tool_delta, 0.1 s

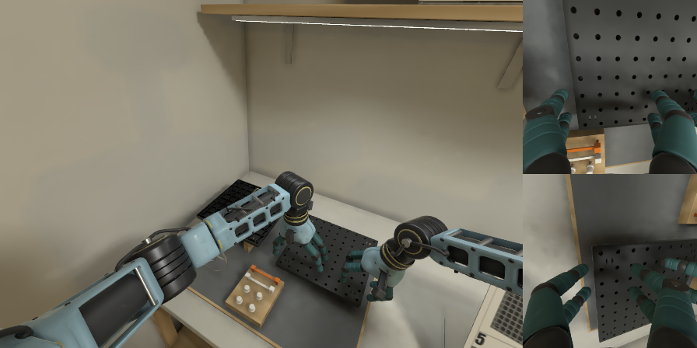R 239 563 354, -23 95 20, -82 -30 48, 55, tips 19 -36 131, 19 35 131, -19 35 131, -19 -35 131. L 103 564 436, 14 99 -3, 84 -14 -52, 112, tips 19 64 131, 19 -64 131, -19 -64 131, -19 64 131. Base. Head 21 34. Camera 1484, 0 57 82, 100 0 0

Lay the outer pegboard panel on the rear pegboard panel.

R501500510500500500500t500500500i500500500m500500500r500500500 L500501510500500500500t500501500i500500500m500500500r500500500 B500500500 E500500
